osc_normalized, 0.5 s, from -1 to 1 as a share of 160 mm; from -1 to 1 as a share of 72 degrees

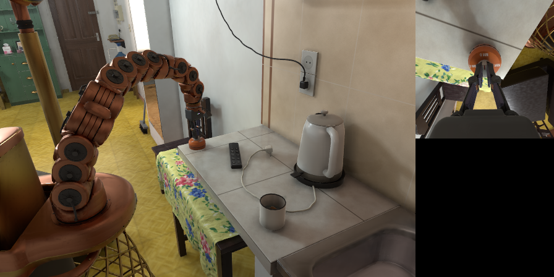R 419 456 940, 0 0 -100, -74 -67 0, 8. Camera 462 -745 1489, 1 90 -43, 100 -4 -6

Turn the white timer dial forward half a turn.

[0.004, -0.004, 0.002, 0.000, 0.000, 0.000, 1.00]
